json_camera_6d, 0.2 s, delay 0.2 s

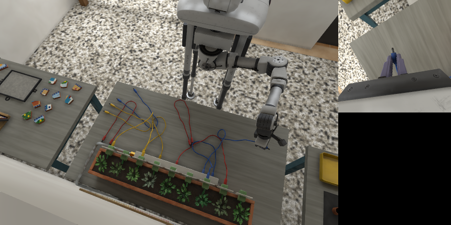R 480 167 1048, 33 57 75, -55 76 -34, 13. Base. Camera 1169, -3 -46 -89
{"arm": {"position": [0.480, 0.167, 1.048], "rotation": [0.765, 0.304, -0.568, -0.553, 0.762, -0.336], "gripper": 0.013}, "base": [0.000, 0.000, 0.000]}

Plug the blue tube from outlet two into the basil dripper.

{"arm": {"position": [0.426, 0.213, 1.012], "rotation": [0.325, 0.649, -0.688, -0.936, 0.323, -0.138], "gripper": 0.000}, "base": [0.000, 0.000, 0.000]}
